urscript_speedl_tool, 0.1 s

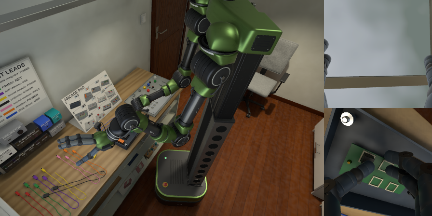R -109 1135 942, 1 99 -12, 13 -13 -98, 14, tips 0 -13 142, 12 17 147, -12 17 147. L -279 619 353, -88 12 -45, 11 99 6, 126, tips 0 75 145, 12 -74 147, -12 -74 147. Base. Camera 1184, 5 72 70, 100 -7 0

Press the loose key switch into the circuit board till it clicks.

speedl(in_tool([0.005, 0.004, -0.017, 0.00, 0.00, 0.00]), a=5) # right
rq_move(215) # right
set_thumb([0.000, -0.015, 0.008]) # right
set_index([0.000, 0.000, 0.000]) # right
set_middle([0.000, 0.000, 0.000]) # right
speedl(in_tool([-0.002, -0.003, -0.008, 0.00, 0.00, 0.00]), a=5) # left
rq_move(0) # left
set_thumb([0.000, 0.000, 0.000]) # left
set_index([0.000, 0.000, 0.000]) # left
set_middle([0.000, 0.000, 0.000]) # left
set_base([0.000, 0.000, 0.00])
